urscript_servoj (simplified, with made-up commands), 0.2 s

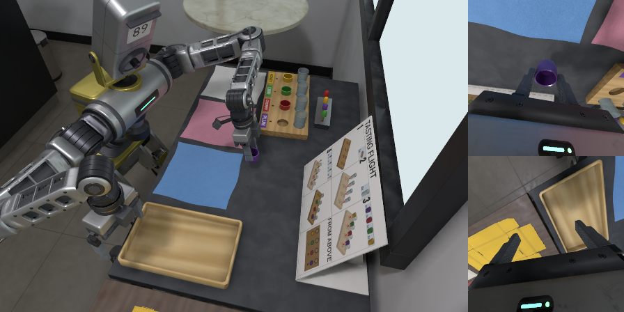R joints 146 84 -115 116 -70 115 -144, 305 -381 982, 0 0 -100, 0 100 0, 110. L joints 108 31 -101 112 89 -82 89, 432 89 871, 26 4 -97, -14 99 0, 44. Torso joints 272. Base. Camera 697 -627 1665, -28 62 -73, 90 43 1
right: servoj([2.5554, 1.4638, -2.0059, 2.0320, -1.2214, 2.0085, -2.5179])
right: rq_move(0)
left: servoj([1.8894, 0.5407, -1.7706, 1.9551, 1.5484, -1.4297, 1.5501])
left: rq_move(154)
set_torso([0.272])
set_base([0.000, 0.000, 0.0000])

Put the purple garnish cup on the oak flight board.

left: servoj([1.9183, 0.6388, -1.7694, 1.9789, 1.5700, -1.4469, 1.4804])
left: rq_move(162)
set_base([0.000, 0.000, 0.0003])
